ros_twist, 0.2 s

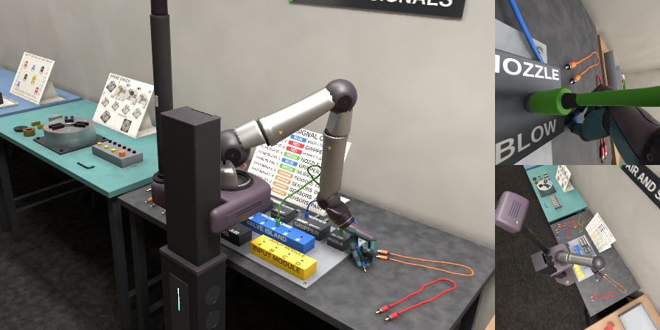R 336 -332 815, -34 -33 -88, 70 -71 0, 3, tips 15 35 125, 16 61 126, 6 43 74, -10 40 66, -22 39 60. Base. Camera -897 -923 1726, 68 61 -40, 67 -74 2

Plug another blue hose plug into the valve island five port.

twist: {linear: {x: 0.003, y: 0.002, z: 0.000}, angular: {x: 0.00, y: 0.00, z: 0.00}}
gripper: {position: 0.000}
thumb: {thumb_x: 0.001, thumb_y: 0.059, thumb_z: -0.021}
index: {index_x: 0.006, index_y: -0.062, index_z: -0.023}
middle: {middle_x: 0.000, middle_y: 0.000, middle_z: -0.015}
ring: {ring_x: 0.000, ring_y: -0.001, ring_z: -0.018}
little: {little_x: 0.004, little_y: 0.005, little_z: -0.010}
cmd_vel: {linear: {x: 0.000, y: 0.000}, angular: {z: 0.00}}
